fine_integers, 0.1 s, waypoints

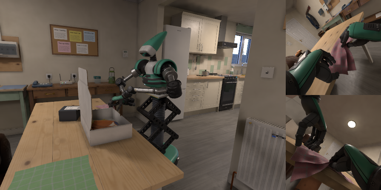R 467 -15 822, 88 10 -47, 47 7 88, 0, tips 14 40 125, 20 51 126, 4 50 125, -13 47 122, -28 49 109. L 458 95 824, 18 -15 -97, -74 64 -23, 32, tips 15 -23 124, 21 -70 125, 4 -70 126, -13 -70 122, -27 -72 110. Base. Camera 837 1292 1205, -46 -87 -21, -89 46 3
46672,-1495,82230,14705,16729,9901,0,1367,4021,12513,2033,5125,12585,377,4958,12495,-1270,4716,12171,-2801,4948,10912,45845,9536,82375,-12583,27530,-3281,3178,1500,-2340,12441,2087,-7029,12508,378,-7008,12582,-1251,-7032,12157,-2737,-7230,10957,0,0,0

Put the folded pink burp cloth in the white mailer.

46627,-1500,82194,14761,16709,9988,0,1670,6144,11691,1969,3878,12097,447,4509,12305,-1269,4759,12177,-2792,4944,10913,45865,9535,82603,-12503,27531,-3509,3110,1480,-2380,12444,2082,-6946,12509,381,-7017,12579,-1249,-7000,12189,-2728,-7237,10958,-4,-14,2
